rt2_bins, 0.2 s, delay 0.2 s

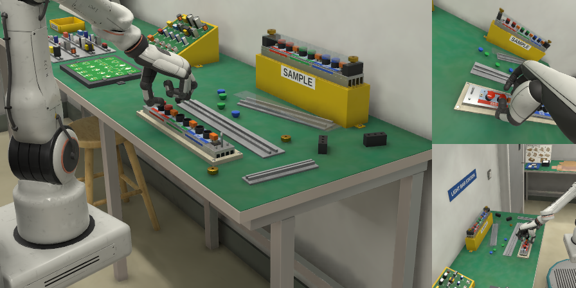R 534 153 54, 8 9 -99, 88 -48 3, 13, tips 24 42 155, 24 92 157, 9 61 101, -13 58 88, -32 56 80. Base. Camera -604 -1176 688, 64 66 -39, 71 -71 -3

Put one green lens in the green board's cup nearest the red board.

0 162 132 127 125 129 140 224 128 128 128 128 128 128 128 128 129 128 128 129 128 128 129 128 128 128
